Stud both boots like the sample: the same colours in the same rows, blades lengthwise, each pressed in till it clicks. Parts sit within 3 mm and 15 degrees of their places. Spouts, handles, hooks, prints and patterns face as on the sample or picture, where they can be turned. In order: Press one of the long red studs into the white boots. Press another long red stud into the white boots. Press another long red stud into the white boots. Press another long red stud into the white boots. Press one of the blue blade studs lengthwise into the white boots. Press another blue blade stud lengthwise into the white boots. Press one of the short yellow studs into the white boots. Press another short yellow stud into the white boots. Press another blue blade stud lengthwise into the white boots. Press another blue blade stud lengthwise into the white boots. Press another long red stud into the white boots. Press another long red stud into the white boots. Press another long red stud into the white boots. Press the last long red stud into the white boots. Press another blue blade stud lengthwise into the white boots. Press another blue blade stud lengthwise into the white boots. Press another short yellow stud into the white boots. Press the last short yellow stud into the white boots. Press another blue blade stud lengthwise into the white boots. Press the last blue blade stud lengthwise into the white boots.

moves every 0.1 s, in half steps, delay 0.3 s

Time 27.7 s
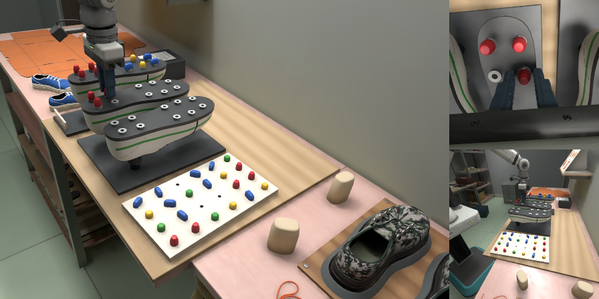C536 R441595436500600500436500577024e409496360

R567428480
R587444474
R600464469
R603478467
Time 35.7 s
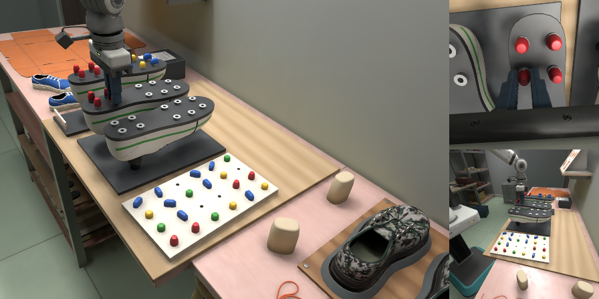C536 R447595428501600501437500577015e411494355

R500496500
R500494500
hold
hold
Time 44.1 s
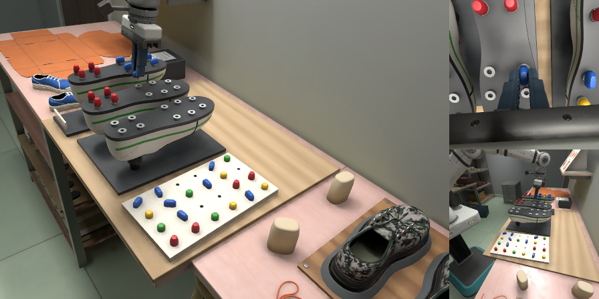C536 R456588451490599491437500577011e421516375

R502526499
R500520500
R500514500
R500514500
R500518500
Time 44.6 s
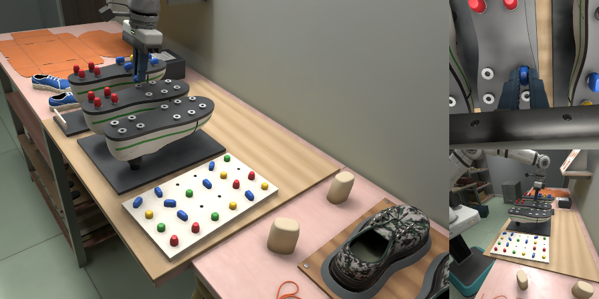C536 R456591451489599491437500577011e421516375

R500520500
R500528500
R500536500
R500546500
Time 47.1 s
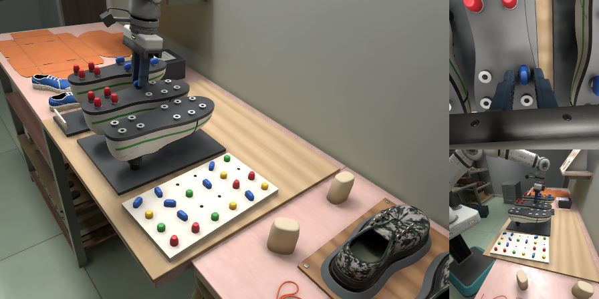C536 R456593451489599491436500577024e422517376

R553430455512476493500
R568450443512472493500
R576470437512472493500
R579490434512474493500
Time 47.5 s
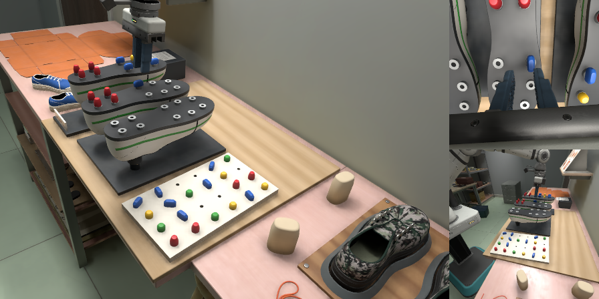C536 R460581448492600495430498572024e421511371

R581504433514474492500
R579518434513474490500
R578532437513474490500
R573546441512474491500
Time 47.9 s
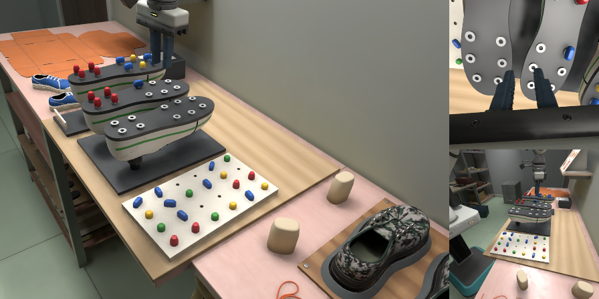C536 R475574436498600503418496556024e424502359

R568558443512474493500
R560568450512474493500
R551578456514474492500
R542586464510478492500
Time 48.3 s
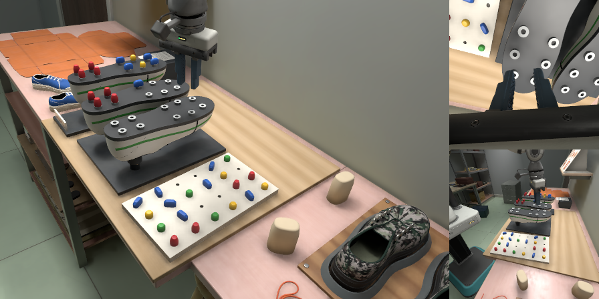C536 R491581423502599513408497539024e429499350

R533594470507486495500
R524594480503492497500
R516590485
R506572493
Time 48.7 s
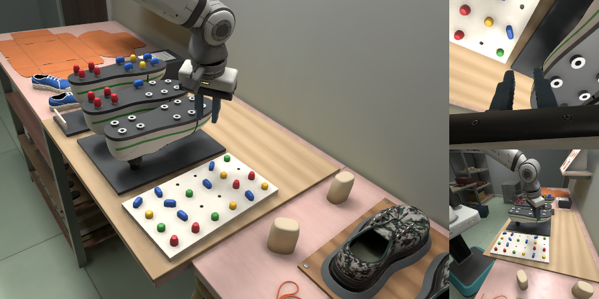C536 R503596414504597522402499522024e436501347

R501550497
R500526500
hold
R500500500
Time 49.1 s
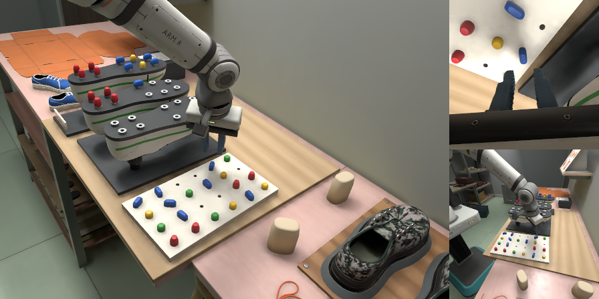C536 R507615411504597524402500519024e443508349

hold
hold
R500520500500498500500
R498538501500496500500
R500538500
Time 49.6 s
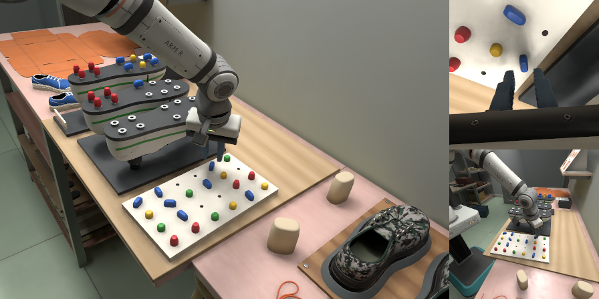C536 R507618411505597524402500519024e444509350

R500520500
hold
hold
R500500500500500500476
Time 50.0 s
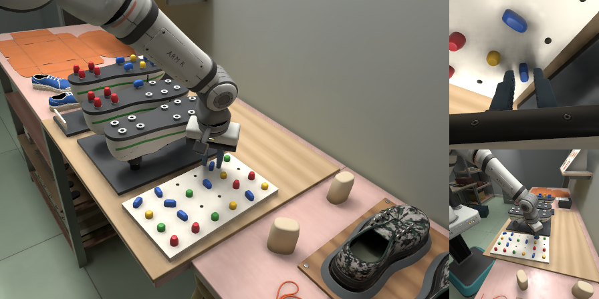C536 R507624411504597523401500517024e446512351

hold
hold
hold
hold
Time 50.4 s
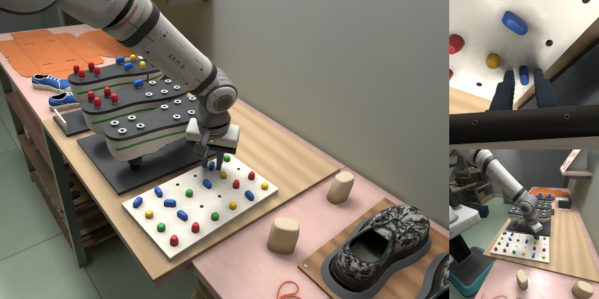C536 R507625411504597524401500517024e446512351

hold
R500498500
R500486500
R500468500
R498438501
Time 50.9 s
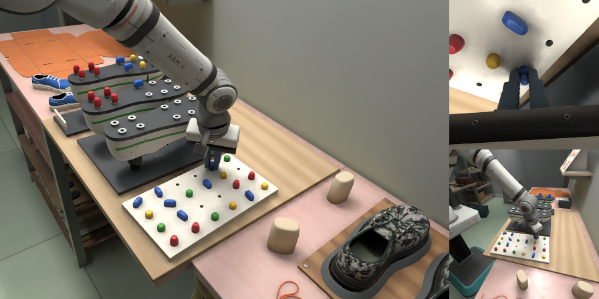C536 R507625411504597524401500517011e446512351

R497412503500502500500
R491396506500512500500
R487394510500524500500
R475400519500530500500
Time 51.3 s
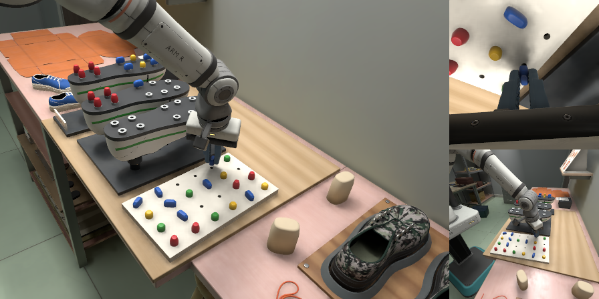C536 R507618411504597524401500517011e444509350

R462408528500532500500
R443430542500532500500
R429452554500532500500
R419478560500532500500
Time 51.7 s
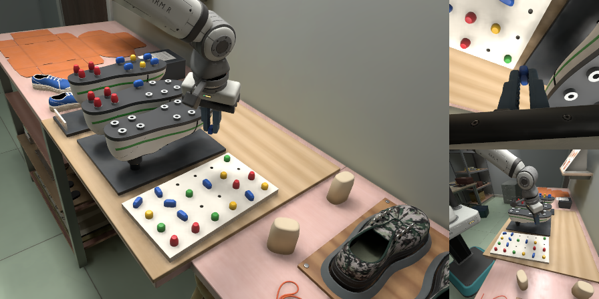C536 R504597413508597523405500531011e436500346

R415494562501534502500
R413504563501534502500
R415506562500532500500
R422504557500530500500
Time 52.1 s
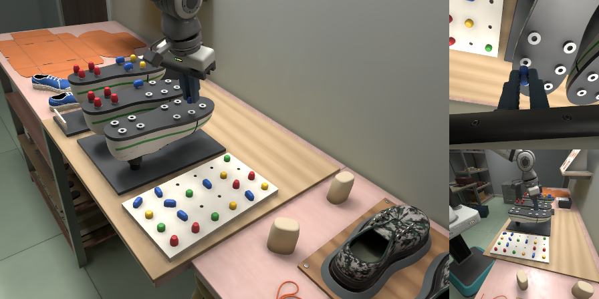C536 R490586423513597521415501552011e425495347

R431504549500526500500
R450502537500520500500
R468502523501512502500
R485500510
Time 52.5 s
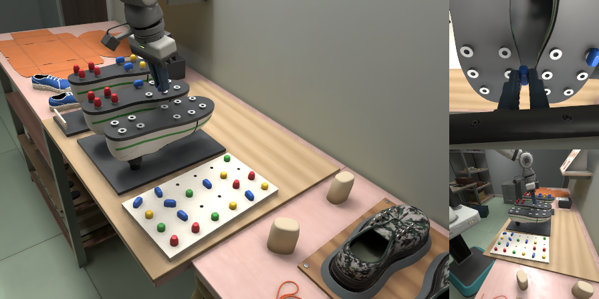C536 R472587435517597517429500570011e417495353

hold
hold
hold
R502512499
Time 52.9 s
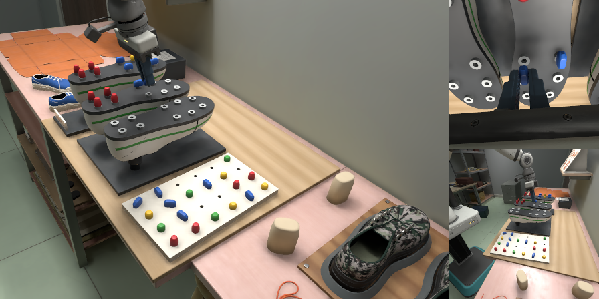C536 R465587441518597515436500577011e414496357

R500524500
R500526500
R500520500
R500514500
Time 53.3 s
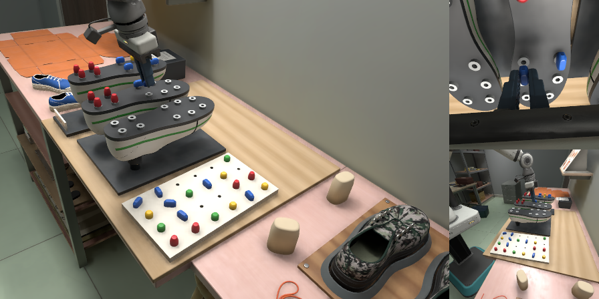C536 R465589441518597516436500577011e414496357

R500516500
R500516500
R500520500
R500526500
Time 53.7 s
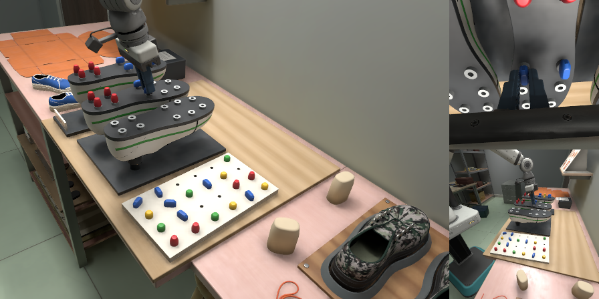C536 R465593441518597516436500577011e414497358

R500534500
R500544500
R500550500
R500550500
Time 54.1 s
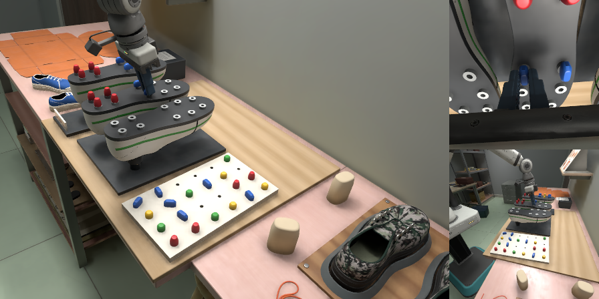C536 R465594441519597517436499577011e415497358

R500548500
R500534500
R500518500
R500506500
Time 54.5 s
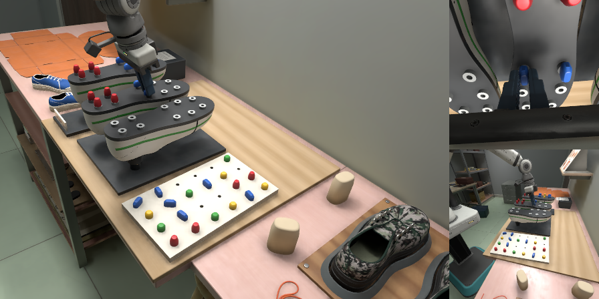C536 R465594441520596518436499577011e415497359

R500498500
R500496500498500501500
hold
hold
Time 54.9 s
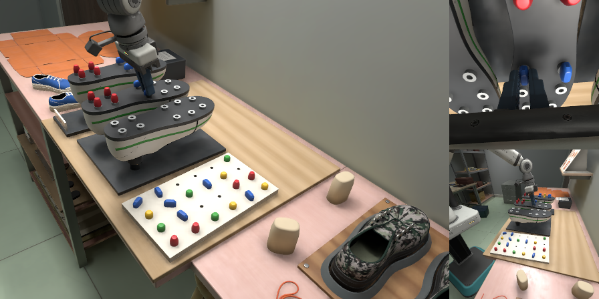C536 R465594441519597516436499577011e414497358

R500496500498500501513
hold
R500496500500500500500
hold
R500498500
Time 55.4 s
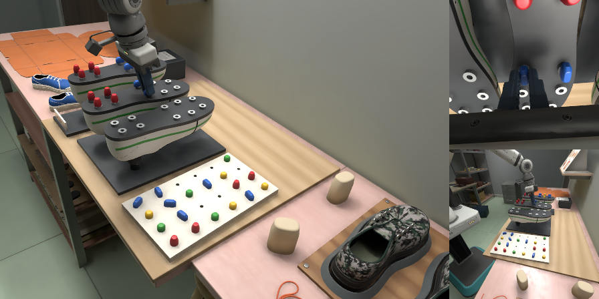C536 R465594441519597516436500577011e414497358

R500488500
R501470497
R508442493499500503500
R518418486495500504500
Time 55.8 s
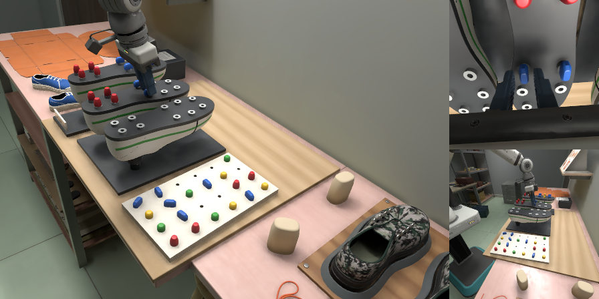C536 R465593441519597516436500577024e414497358

R541420468494500507500
R561438452494500507500
R577474439494500507500
R582504435494500507500
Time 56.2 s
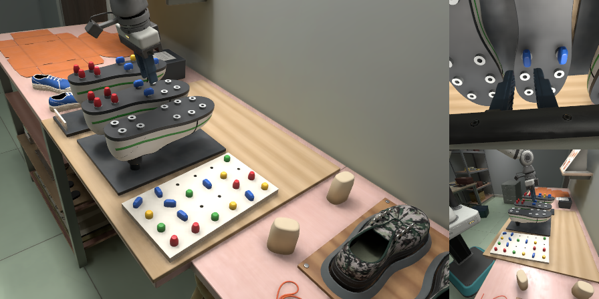C536 R466582440517597514436500577024e414495355

R581534438494502507500
R577550439496502506500
R570566442494500507500
R567572445494500507500
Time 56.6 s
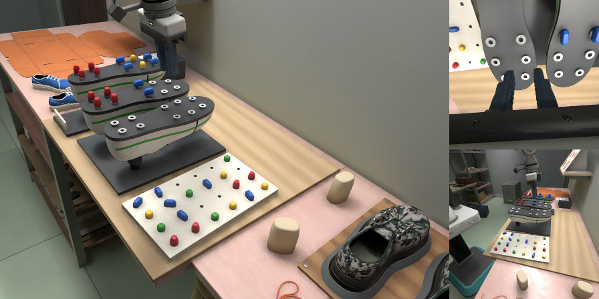C536 R481575428512599510436500577024e420495351

R562580451494500507500
R557584454496500506500
R552586458495500504500
R551588460493500505500
